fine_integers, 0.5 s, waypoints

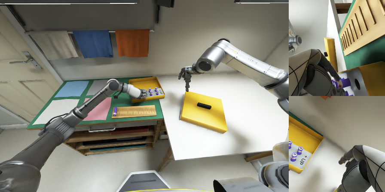R 612 -285 177, 0 0 -100, 100 0 0, 74, tips 9 -10 133, 17 112 134, 7 47 80, -11 44 71. L 649 -37 65, 59 -61 -54, 71 70 -1, 10, tips 15 -31 135, 16 -69 136, 7 -46 78, -11 -44 71. Base. Head -4 45. Camera 137 -6 563, 70 -4 -71, -6 -100 0
61223,-28453,17714,-22190,-22203,10,7365,874,-1011,13301,1663,11226,13388,662,4724,8049,-1076,4374,7135,64911,-3729,6461,8351,20088,-4771,1034,1533,-3134,13482,1645,-6949,13557,683,-4626,7812,-1082,-4363,7075,0,0,0,-644,7904

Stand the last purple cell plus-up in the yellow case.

61241,-28453,17703,-22188,-22200,14,7355,877,-993,13308,1657,11230,13385,623,4687,8056,-1093,4328,7181,64102,-2653,9519,7993,20218,-4567,1041,1577,-3106,13489,1630,-6904,13550,692,-4637,7949,-1082,-4363,7175,0,0,0,-644,7904
